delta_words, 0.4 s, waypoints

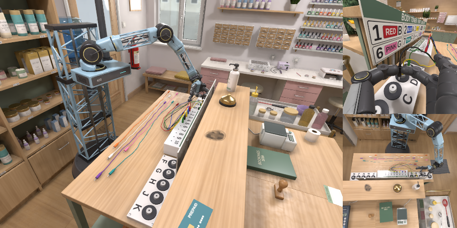R 259 582 1217, 13 14 -98, -99 0 -13, 4, tips 0 -15 158, 30 95 176, 0 12 160, -30 101 174. Camera 682, 2 52 85, 100 -4 0

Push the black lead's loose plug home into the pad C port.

R right 17 down 14 away 5 tipnear 1 ccw 1 close 4t500508496i500500500m500488493r500500500
